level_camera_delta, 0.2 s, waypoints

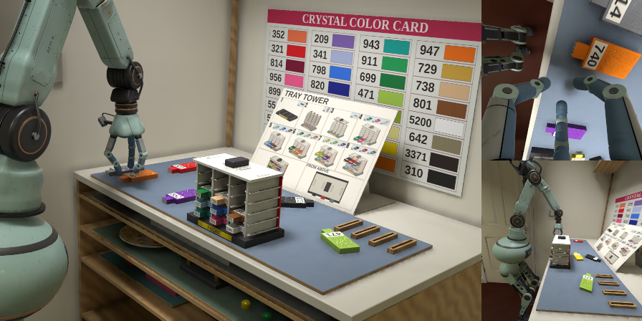R -285 458 1575, 3 100 2, 88 -4 47, 37, tips 0 -27 146, 23 13 147, -23 13 147. Base. Camera 527, 1 26 97, 100 -5 0

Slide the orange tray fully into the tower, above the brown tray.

R478511538499479502501t500501500i500500500m499499499 B500500500
